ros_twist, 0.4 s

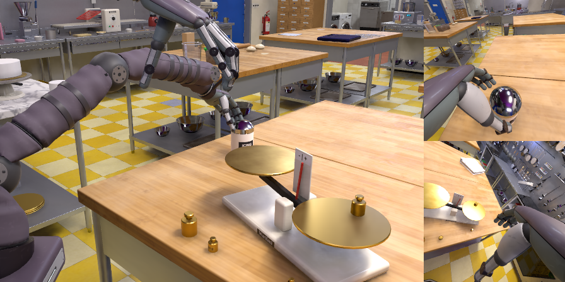R 487 49 431, 0 0 -100, 100 0 0, 114, tips 15 -24 137, 21 109 141, 4 109 141, -13 110 136, -28 111 118. L 624 782 125, 48 -15 -87, -30 -96 0, 94, tips 15 13 140, 21 -97 141, 4 -96 140, -12 -97 136, -27 -99 121. Camera 522 -628 575, 1 94 -34, 100 -1 -1

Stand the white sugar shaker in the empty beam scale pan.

right_twist: {linear: {x: 0.000, y: 0.000, z: 0.000}, angular: {x: 0.00, y: 0.00, z: 0.00}}
right_gripper: {position: 0.114}
right_thumb: {thumb_x: 0.000, thumb_y: 0.000, thumb_z: 0.000}
right_index: {index_x: 0.000, index_y: 0.000, index_z: 0.000}
right_middle: {middle_x: 0.000, middle_y: 0.000, middle_z: 0.000}
right_ring: {ring_x: 0.000, ring_y: 0.000, ring_z: 0.000}
right_little: {little_x: 0.000, little_y: 0.000, little_z: 0.000}
left_twist: {linear: {x: 0.037, y: -0.011, z: -0.067}, angular: {x: 0.00, y: 0.00, z: 0.00}}
left_gripper: {position: 0.080}
left_thumb: {thumb_x: 0.000, thumb_y: -0.012, thumb_z: 0.000}
left_index: {index_x: 0.000, index_y: 0.012, index_z: 0.000}
left_middle: {middle_x: 0.000, middle_y: 0.014, middle_z: 0.000}
left_ring: {ring_x: 0.000, ring_y: 0.015, ring_z: 0.000}
left_little: {little_x: 0.000, little_y: 0.016, little_z: 0.000}
